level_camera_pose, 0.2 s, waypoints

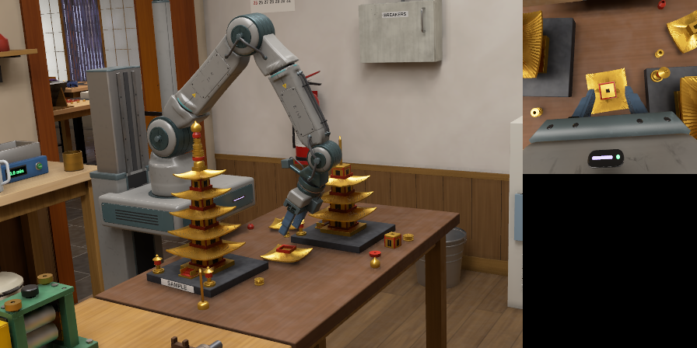R 41 548 1775, -41 87 28, 55 -1 83, 55. Base. Camera 631, -1 22 98, 100 6 0
R510637694459587528555499583055 B500500500

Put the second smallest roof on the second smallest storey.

R509639692457587524549500587055
